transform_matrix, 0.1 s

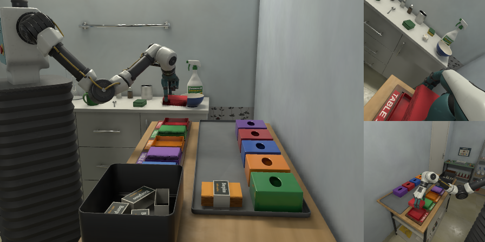R 543 -266 150, 0 0 -100, 64 77 0, 74, tips 15 0 125, 24 89 125, 6 90 125, -10 43 56, -22 42 51. Base. Camera -323 -1602 486, 56 78 -28, 81 -58 -1
matrix: -0.766 0.642 -0.001 0.543 0.642 0.766 -0.002 -0.266 -0.001 -0.002 -1.000 0.150; gripper: 0.074; thumb: 0.015 0.000 0.125; index: 0.024 0.089 0.125; middle: 0.006 0.090 0.125; ring: -0.010 0.043 0.056; little: -0.022 0.042 0.051
base: 0.000 0.000 0.000

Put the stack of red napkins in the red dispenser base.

matrix: -0.766 0.642 -0.001 0.542 0.642 0.766 -0.002 -0.266 -0.001 -0.002 -1.000 0.150; gripper: 0.060; thumb: 0.015 0.012 0.126; index: 0.024 0.084 0.125; middle: 0.006 0.085 0.125; little: -0.021 0.041 0.051
